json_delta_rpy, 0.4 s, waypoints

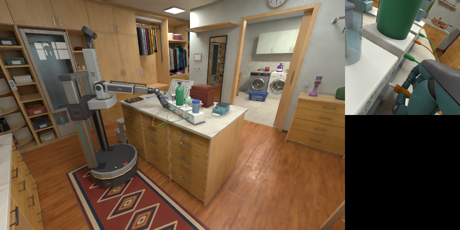R 755 -69 913, 22 13 -97, 45 -89 -1, 0, tips 19 36 104, 19 60 105, 7 32 69, -8 29 64, -17 31 56. Base. Camera 686 -1610 1475, 7 92 -39, 100 -9 -3

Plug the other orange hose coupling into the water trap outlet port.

{"arm": {"position": {"x": 8.2, "y": 3.6, "z": 0.8}, "rotation": {"roll": -0.1, "pitch": -0.5, "yaw": -0.5}, "thumb": {"thumb_x": 0.1, "thumb_y": 11.1, "thumb_z": -8.1}, "index": {"index_x": 2.4, "index_y": -12.3, "index_z": -7.0}, "middle": {"middle_x": -0.1, "middle_y": -0.3, "middle_z": -0.6}, "ring": {"ring_x": -0.5, "ring_y": 0.3, "ring_z": -0.9}, "little": {"little_x": 0.8, "little_y": 0.0, "little_z": 0.6}}}
